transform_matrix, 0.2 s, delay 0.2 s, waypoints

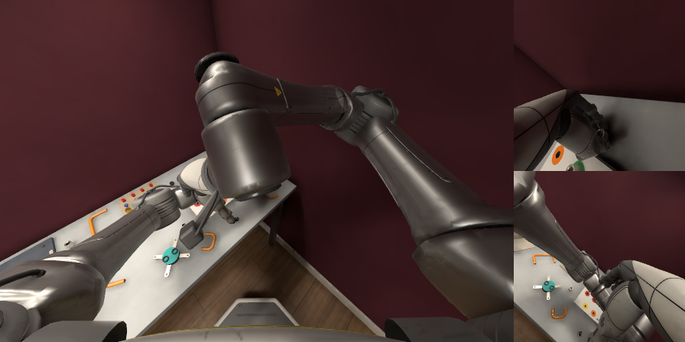R 336 105 1134, 7 1 -100, 62 78 5, 104, tips 9 -10 133, 25 112 135, 7 113 135, -11 113 131. L 736 30 821, 0 0 -100, -100 -8 0, 13, tips 16 -36 134, 26 -64 136, 7 -65 135, -11 -43 70. Base. Camera 136 0 1458, 68 -1 -73, -1 -100 0
right matrix: -0.780 0.622 0.068 0.336 0.624 0.782 0.006 0.105 -0.049 0.048 -0.998 1.134; gripper: 0.104; thumb: 0.009 -0.010 0.133; index: 0.025 0.112 0.135; middle: 0.007 0.113 0.135; ring: -0.011 0.113 0.131
left matrix: 0.084 -0.996 0.002 0.736 -0.996 -0.084 0.001 0.030 0.000 -0.002 -1.000 0.821; gripper: 0.013; thumb: 0.016 -0.036 0.134; index: 0.026 -0.064 0.136; middle: 0.007 -0.065 0.135; ring: -0.011 -0.043 0.070
base: 0.000 0.000 0.000

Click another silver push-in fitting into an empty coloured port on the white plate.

right matrix: -0.780 0.623 0.060 0.336 0.624 0.781 0.005 0.105 -0.043 0.041 -0.998 1.135
left matrix: 0.087 -0.996 -0.002 0.736 -0.996 -0.087 0.002 0.031 -0.002 0.002 -1.000 0.821; gripper: 0.000; thumb: 0.016 -0.045 0.132; index: 0.025 -0.060 0.134; middle: 0.007 -0.060 0.134; ring: -0.011 -0.043 0.066
